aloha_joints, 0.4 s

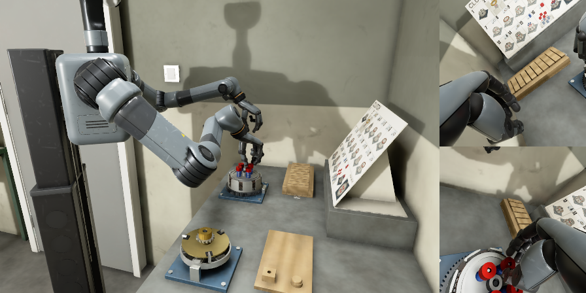R joints 41 23 -61 101 15 -78 60, 552 54 125, 0 -1 -100, 97 24 -1, 18, tips 16 31 123, 25 66 124, 6 65 123, -13 41 60. L joints 29 54 -23 104 60 -68 4, 625 254 205, 0 1 -100, -86 51 0, 13, tips 17 -32 124, 25 -62 124, 6 -61 124, -13 -40 66. Torso joints 717. Base. Camera 193 -963 524, 22 93 -30, 97 -23 -1
[0.507, 0.944, -0.406, 1.814, 1.044, -1.182, 0.070, 0.13, 0.017, -0.032, 0.124, 0.025, -0.062, 0.124, 0.006, -0.061, 0.124, -0.013, -0.040, 0.066, 0.716, 0.398, -1.057, 1.766, 0.267, -1.367, 1.050, 0.19, 0.016, 0.031, 0.123, 0.025, 0.066, 0.124, 0.006, 0.065, 0.123, -0.013, 0.041, 0.060, 0.717, 0.000, 0.000, 0.000]

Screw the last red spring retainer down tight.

[0.508, 0.944, -0.407, 1.815, 1.043, -1.183, 0.072, 0.13, 0.017, -0.032, 0.124, 0.025, -0.062, 0.124, 0.006, -0.061, 0.124, -0.013, -0.040, 0.066, 0.871, 0.597, -1.047, 1.734, 1.041, -0.977, 0.004, 0.20, 0.016, 0.029, 0.123, 0.025, 0.066, 0.124, 0.006, 0.065, 0.123, -0.013, 0.040, 0.063, 0.717, 0.000, 0.000, 0.000]
